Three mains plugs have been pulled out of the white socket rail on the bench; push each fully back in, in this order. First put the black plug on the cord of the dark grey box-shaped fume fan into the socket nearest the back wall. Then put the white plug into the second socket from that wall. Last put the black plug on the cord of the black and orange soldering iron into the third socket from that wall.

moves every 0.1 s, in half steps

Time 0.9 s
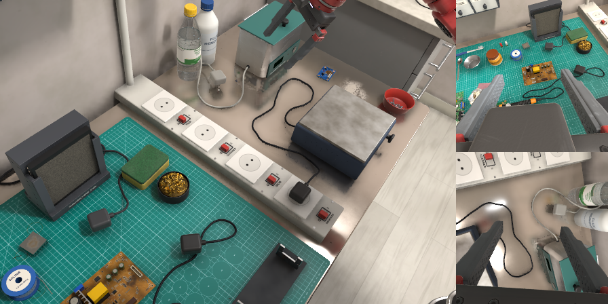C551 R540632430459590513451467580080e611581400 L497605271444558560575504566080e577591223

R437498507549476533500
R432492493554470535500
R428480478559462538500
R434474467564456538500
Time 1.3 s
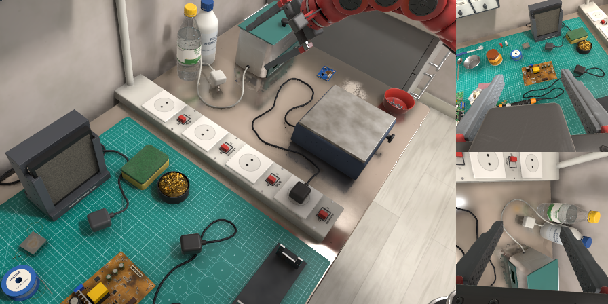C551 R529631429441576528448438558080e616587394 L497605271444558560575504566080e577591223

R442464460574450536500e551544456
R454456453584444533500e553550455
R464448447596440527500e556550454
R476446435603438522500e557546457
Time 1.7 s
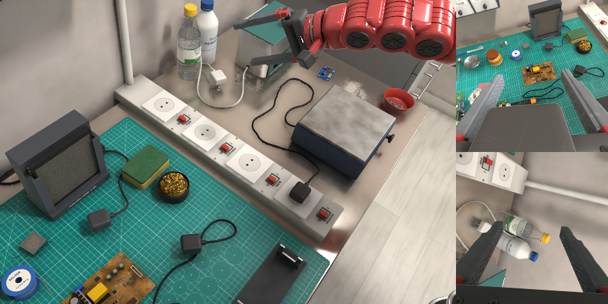C551 R522626424423553536449415516080e623593387 L497605271444558560575504566080e577591223

R486448415607436517500e558540459
R491450395604436515500
R498458381598438513500
R505468373588444512500
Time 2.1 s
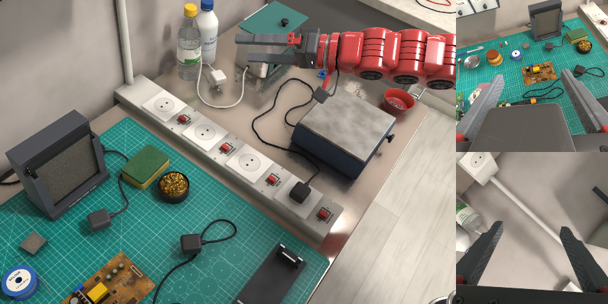C551 R520618407407525528463423447080e632598381 L497605271444558560575504566080e577591223

R510478376574450512500
R513486388560456509500
R514492409545464509500
R511494436530476506500
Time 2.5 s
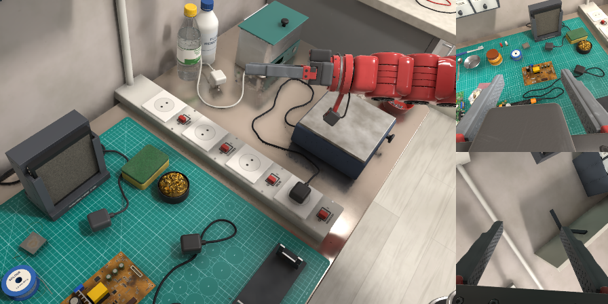C551 R522615391402513513482444419080e638601377 L497605271444558560575504566080e577591223

R507496463516486503500
hold
hold
hold
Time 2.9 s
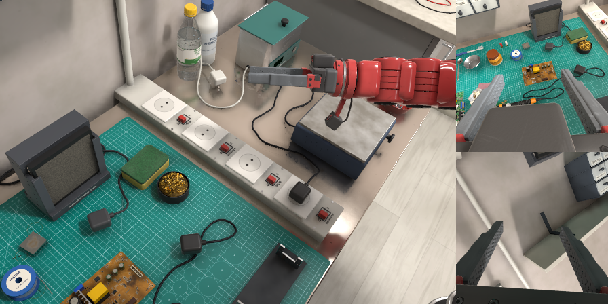C551 R522615388401512509486448416080e639602377 L497605271444558560575504566080e577591223

hold
hold
hold
R504496500
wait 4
R501494498502498501500
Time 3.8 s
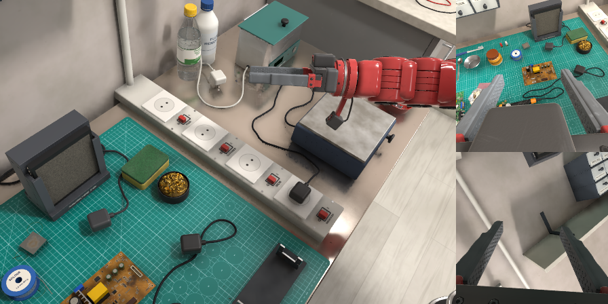C551 R522615388401512509486448416080e640601377 L497605271444558560575504566080e577591223

R498488495508496502500
R490480488515494505500
R480468481523490507500
R471456472533486510500
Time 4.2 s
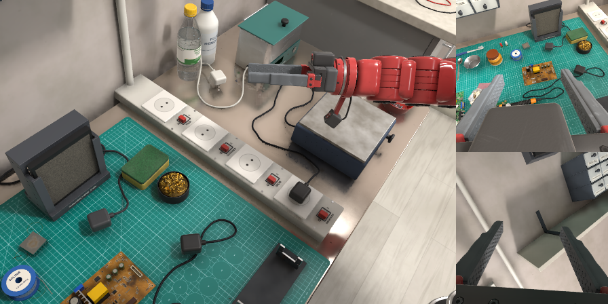C551 R521613386401509507490453412080e639601377 L497605271444558560575504566080e577591223

R463446462543482512500
R458436450552478517500
R451430436562474519500
R450426420572470522500e443496512
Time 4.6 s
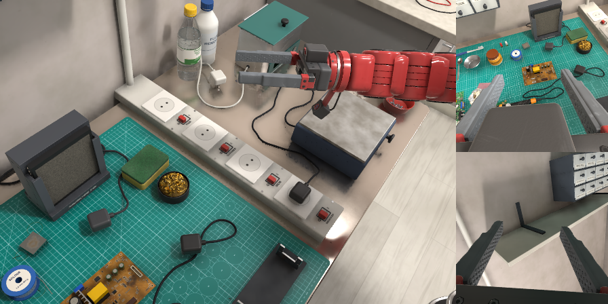C551 R514604379400501497503477403080e633600379 L497605271444558560575504566080e577591223

R447430405580466524500e435496510
R447438389586462524500e429496508
R450448375592460525500
R452462367599460526500
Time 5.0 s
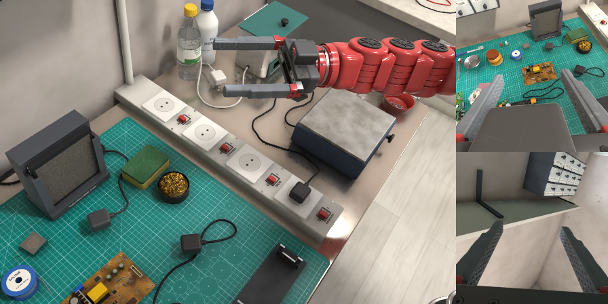C551 R506594364403494476522523405080e622599381 L497605271444558560575504566080e577591223

R454480362603458526500e411486499
R455498364606458525500e408486493
R454514371610460525500e400484486
R454536380613462524500e401480480
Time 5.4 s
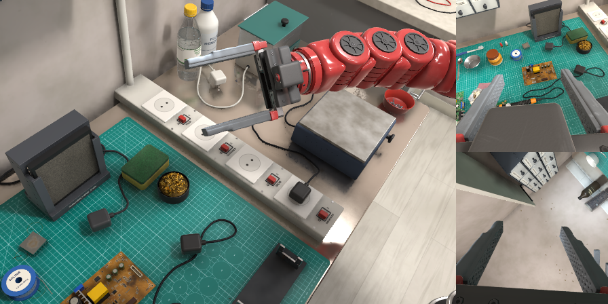C551 R498592342412500453533573439080e608597380 L497605271444558560575504566080e577591223

R453548392614462522500e399476475
R449558413613466520500e400472468
R445566435614470518500e400470462
R437566460613476515500e404468455
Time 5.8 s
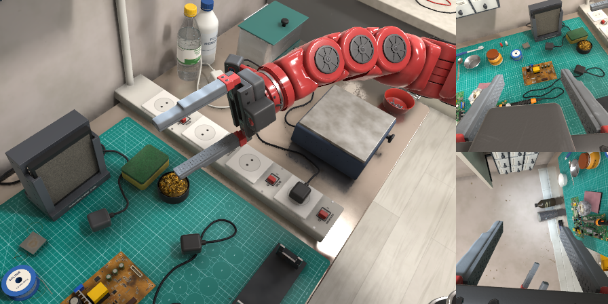C551 R490601326421522443527596499080e593594375 L497605271444558560575504566080e577591223

R434564481609480514500e407466450
R431554500607484510500e409462444
R429542517601490507500e416462441
R431530531598496506500e423466435
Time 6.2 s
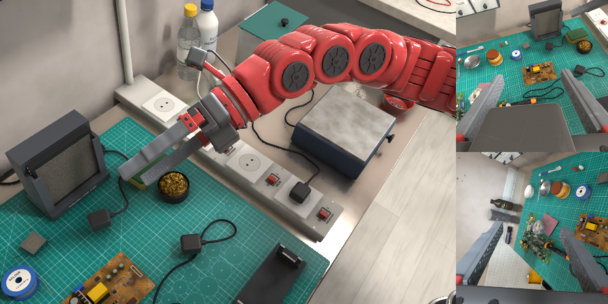C551 R479611324424547454517582555080e579589367 L497605271444558560575504566080e577591223

R433514541591500505500e428468433
R439502546585504504500e435470432
R446488551577506502500e441468431 Le498500499
R454478553571510501500e447468431 Le496500500
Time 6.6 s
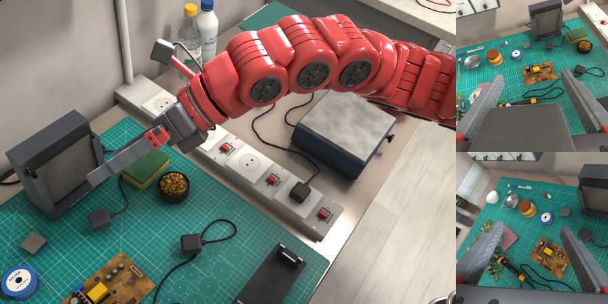C551 R469613330423560479515549586080e568585357 L497605271444558560575504566080e577591223

R462470550563512500500e452470434 Le496500500
R470464548556512499500e458474437 Le497500501
R476460544548512497500e465476440
R485464539541512498500e470480447 Le497500501
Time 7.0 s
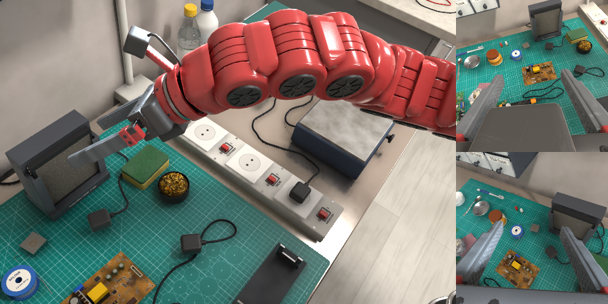C551 R463609338423563503520519596080e562580348 L497605271444558560575504566080e577591223

R490466533534512499500e476484453 Le497498501
R495466524527510500500e484484461
R499476520521508499500e485490468
R501482516513506500500
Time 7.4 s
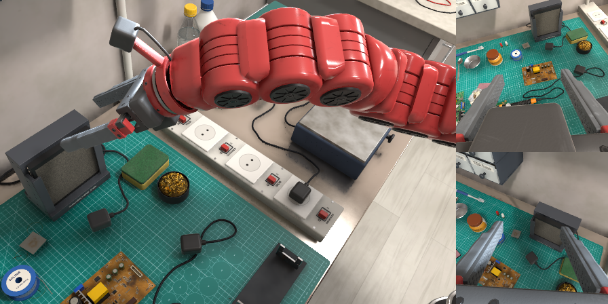C551 R461604342424562517525503597080e559578342 L497604271444558560575504566080e577591223

hold
R501494503504502500500
hold
hold
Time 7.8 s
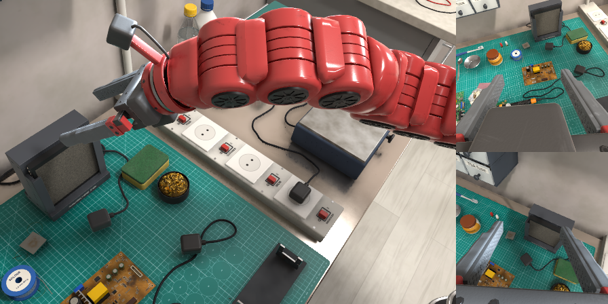C551 R461603343424562521526500596080e559578341 L497605271444558560575504566080e577590223

hold
hold
hold
R502504501e497506496 L503504499e497506501
R502514501e497516496 L503514499e497516501
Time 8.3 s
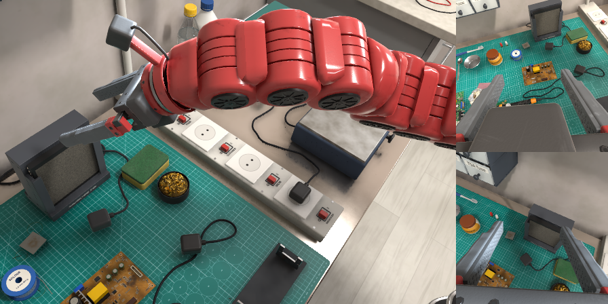C551 R461603343424562521527500596080e559578340 L497605271444558560575504566080e577590223

R503526499e497528496 L503526499e497528501
R503538499e497540496 L502536501e497540501
R503548499e497550496 L502548501e497550501
R502558501e499560497 L502560501e499558502
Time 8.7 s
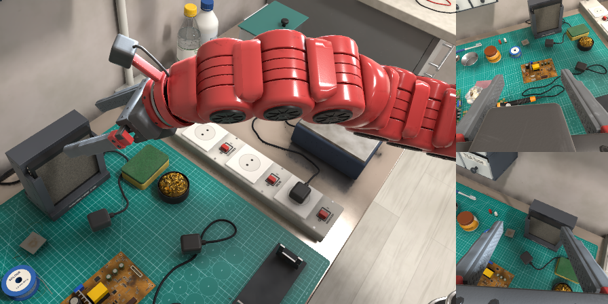C551 R461610343424562521527500596080e559583340 L497611271444558560575504566080e577596223

R502562501e499562497 L502564501e502560501
R502560501e499558497 L503560499e500558500
R503556499e499556497 L503556499e499556502
R503550499e499552497 L503550499e497554501
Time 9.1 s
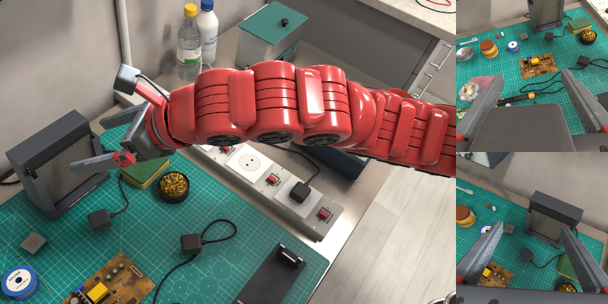C551 R461620343424562521526500596080e559593340 L497621271444558560575504566080e578605223

R503552499e499554497 L502552501e497554501
R502550501e496552498 L502550501e496554500
R502554501e496556498 L502554501e497556501
R502552501e496554498 L502552501e497554501
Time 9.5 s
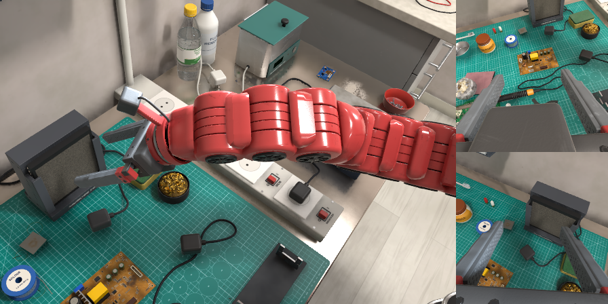C551 R461628343424562521526500596080e559601340 L497630271444558560575504566080e578614223

R502552501e499554497 L503552499e497554501
R502550501e498552499 L503550499e498554499
R503550499e498552499 L503550499e496554500
R503552499e499554497 L500552500e497556501
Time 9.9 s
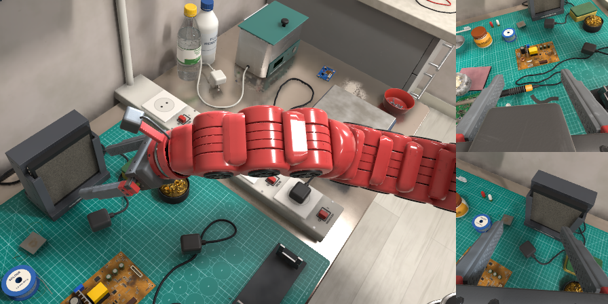C551 R461636343424562521526500596080e559610340 L497637271444558560575504566080e578622223

R503552499e499556497 L500552500e497556501
R502554501e499556497 L502556501e498558499
R502556501e496558498 L503556499e498558499
R502556501e499558497 L503556499e500558500
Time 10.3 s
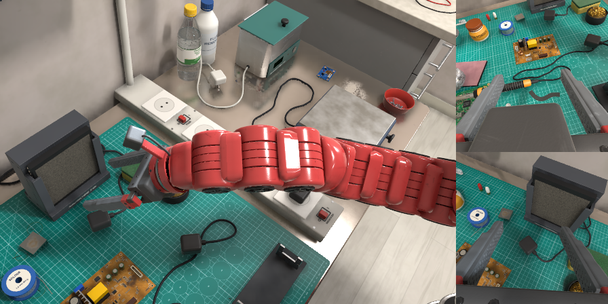C551 R461645343424562521526500596080e559618340 L497646271444558560575504566080e578631223

R502552501e496556498 L502552501e497556501
R502554501e499556497 L502554501e497556501
R503552499e496556498 L502552501e497556501
R503554499e499556497 L502554501e498556499
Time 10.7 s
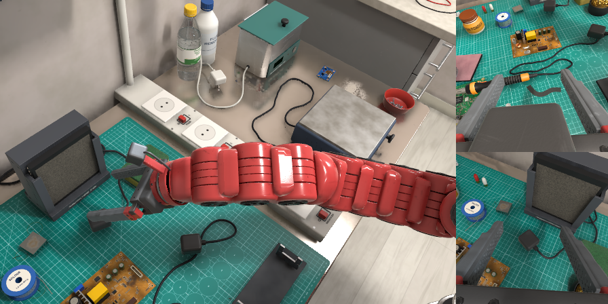C551 R461654343424562521527500596080e559627340 L497655271444558560575504566080e578640223

R503554499e497556496 L503554499e498556499
R502554501e499556497 L503556499e498558499
R502554501e496558498 L503554499e497558501
R502548501e496556498 L502550501e496556500
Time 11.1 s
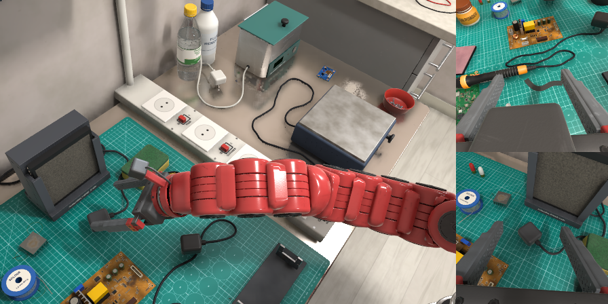C551 R461664343424562521527500596080e559636340 L497665271444558560575504566080e578649223

R502540501e495550497 L500540500e494548499
R501528498e496536498 L500530500e494536499
R501516498 Le496522500
hold
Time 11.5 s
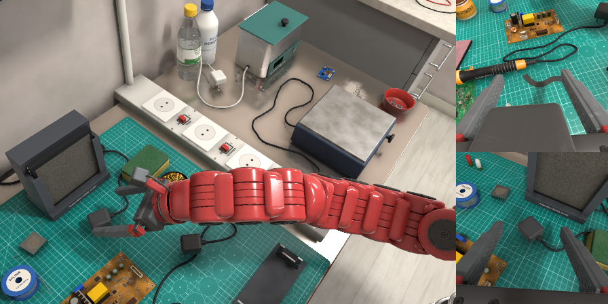C551 R461668343424562521527500596080e558643340 L497670271444558560575504566080e577655223

hold
hold
hold
R493516501500502500488
R484532505e495502478
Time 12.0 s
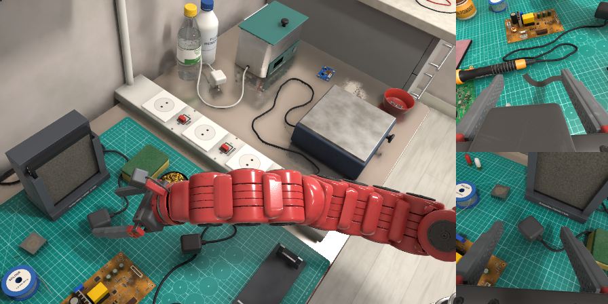C551 R460670343424562521527500596077e558643340 L497670271444558560575504566080e577656223

R474548507500504500500
R471556513498506499500
R471548510499506502500
R476538508
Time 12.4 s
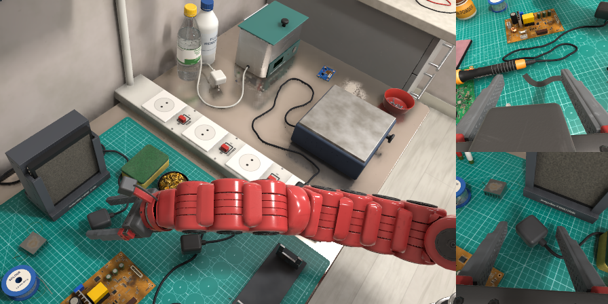C551 R456677345425562522529500596068e556644335 L497670271444558560575504566080e577656223

R484522505
hold
hold
R502500501500500500460
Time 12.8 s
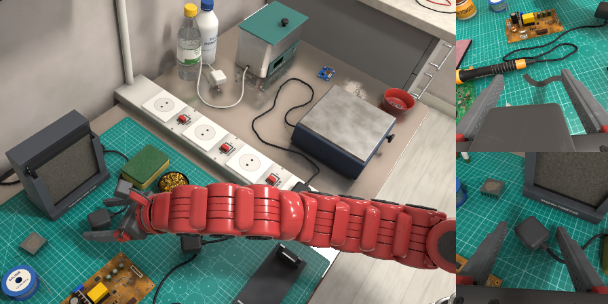C551 R453680345425562523530500596068e555645332 L497670271444558560575504566080e577656223

R502498501500500500460
R502498501500500500460
R502498501500500500460e500494491
R502498501500500500490
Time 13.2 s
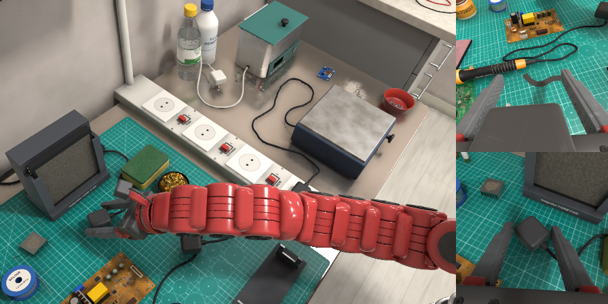C551 R453680345425562523529500596052e555645332 L497670271444558560575504566080e577656223

R503498499500500500490
R503498499500500500490
hold
R502498501
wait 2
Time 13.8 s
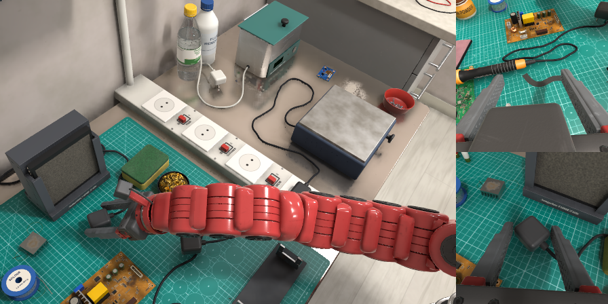C551 R453680345425562523529500596052e555644332 L497670271444558560575504566080e577656223

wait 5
R501498503
hold
hold
hold
R504480500
R507462499
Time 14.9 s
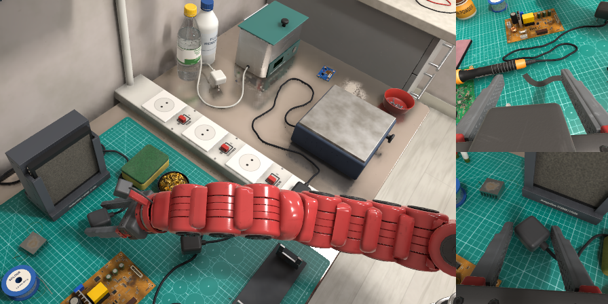C551 R453679345425562523529500596052e555644332 L497670271444558560575504566080e577656223

R511432496
R513410495
R512388495500494500500e490456524
R508376497500490500500e482448527
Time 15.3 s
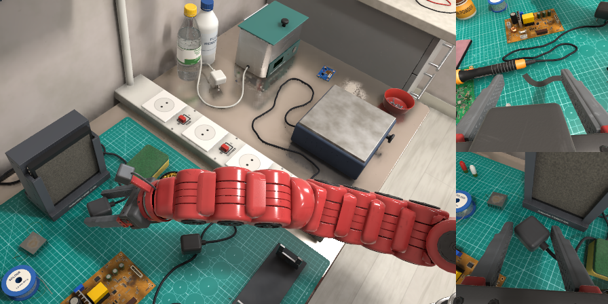C551 R455666345424562522528500596052e555639334 L497670271444558560575504566080e577656223

R502362496500484500500
R500356504499482502500 L502498501
R505360522500480500500
R510372547500478500500
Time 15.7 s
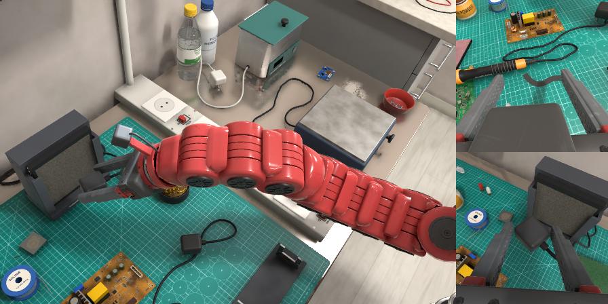C551 R456646346423562515520500598052e552629339 L497670271444558560575504566080e577656223

R517398579500480500500 L502498501
R521428606499482502500e506462601
R528462625499484502500 L503498499
R530480635499486502500
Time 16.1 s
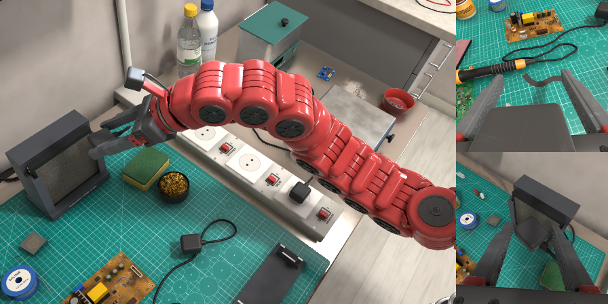C551 R459635362422562508510500599052e553621353 L497670271444558560575504566080e577656223

R532494638499486502500
R533504637499488502500
R536514636500488500500
R535526633500488500500
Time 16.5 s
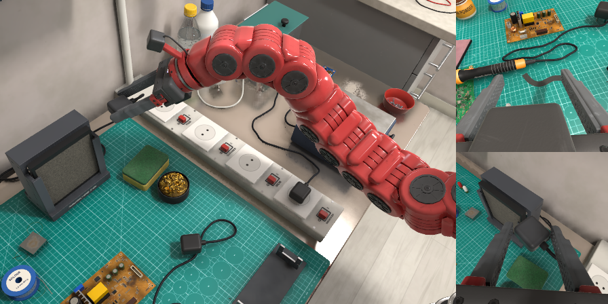C551 R463636384421562502503501600052e557620370 L497670271444558560575504566080e577656223

R538540630500488500500
R538550626500490500500
R538560617501490503500
R538572612499490502500
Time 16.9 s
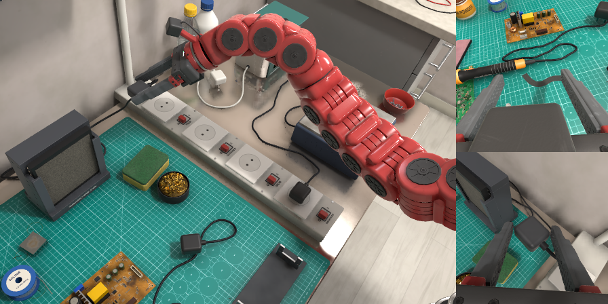C551 R468645403422562497496501600052e561622382 L497670271444558560575504566080e577656223

R539580606502490501500
R539588602500490500500
R538588595502492501500
R536586585500492500500
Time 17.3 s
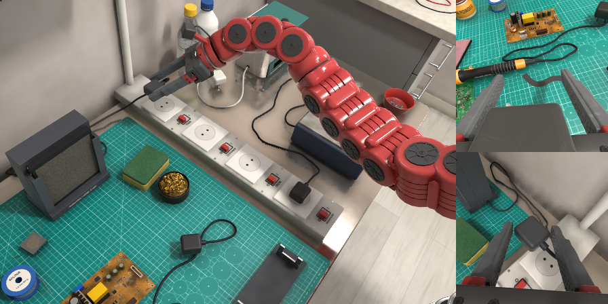C551 R474659420422561492491501600052e565627392 L497670271444558560575504566080e577656223

R531570569500494500500
R522550551
R515528529503496499500
R509512513503498499500
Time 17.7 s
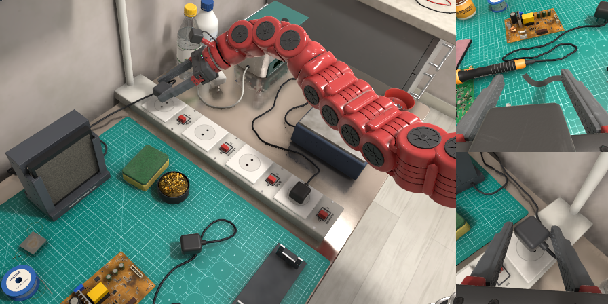C551 R476667427422561490488502599052e566627399 L497670271444558560575504566080e577656223

hold
hold
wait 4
R502494496
hold
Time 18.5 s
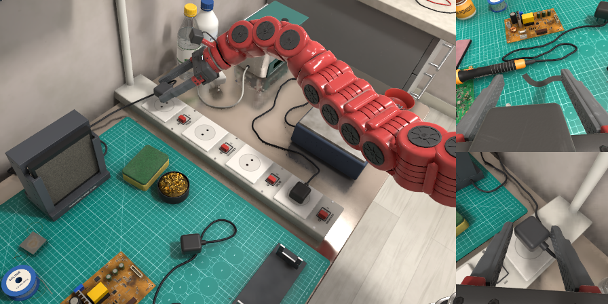C551 R477668428422562490488501599052e566627399 L497670271444558560575504566080e577656223

hold
hold
R504506497
R504516497502502501500
R504522497
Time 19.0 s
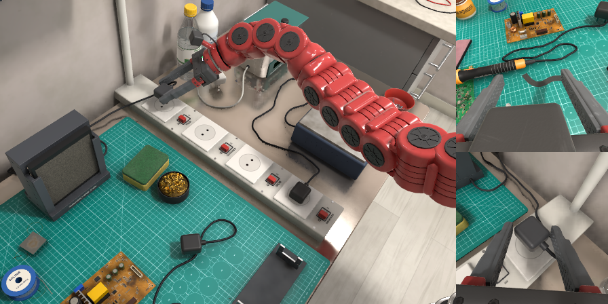C551 R477669428422562490488501599052e566628399 L497670271444558560575504566080e577656223

R502524496
R502524496
R503526499
R503530499
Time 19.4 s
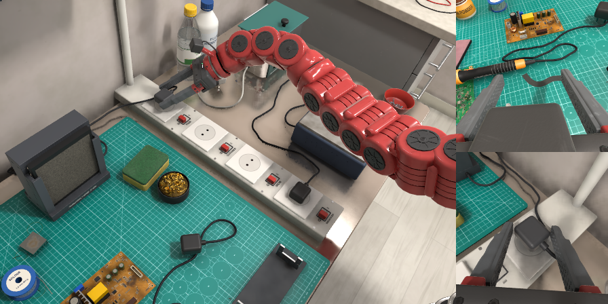C551 R477674428421561491489500599052e566632399 L497670271444558560575504566080e577656223

R502538496
R502544496
R502542496
R502542496
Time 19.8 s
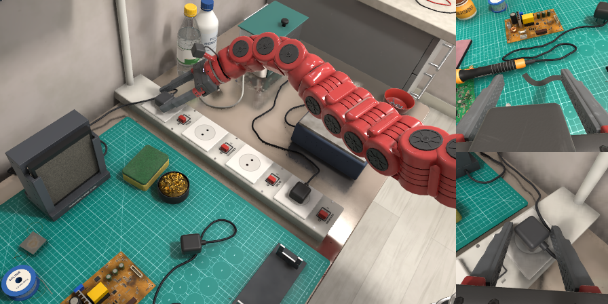C551 R477676428420559491488499599052e567634399 L498670271444557560575504566080e577656223

R501538498
R502520496
R502508496
R502500496
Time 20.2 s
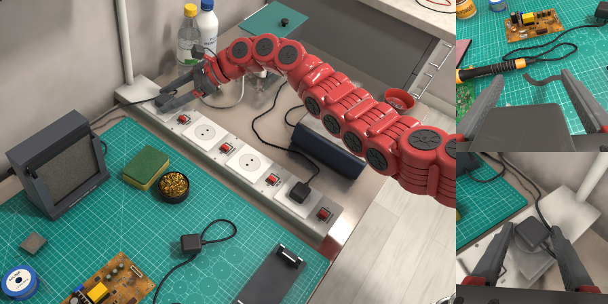C551 R477677428420560491489500599052e567635399 L497670271444558560575504566080e577656223

R502492496
R502490496
hold
hold
